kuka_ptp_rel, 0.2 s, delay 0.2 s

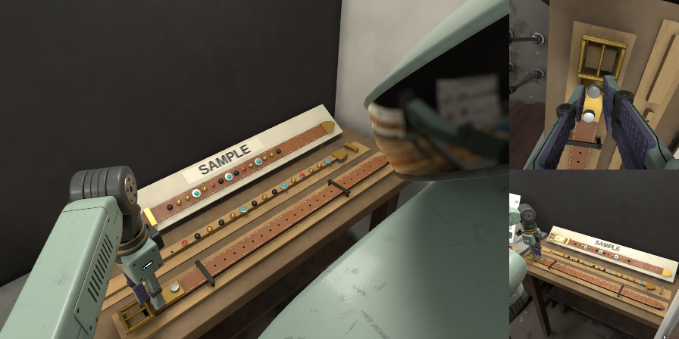R joints -94 110 76 123 65 90 -132, 561 175 40, 0 0 -100, 98 19 0, 22. Torso joints 580. Base. Camera 139 205 576, 67 -44 -60, -60 -80 -8

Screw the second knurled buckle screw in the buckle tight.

GRIP(0.0)
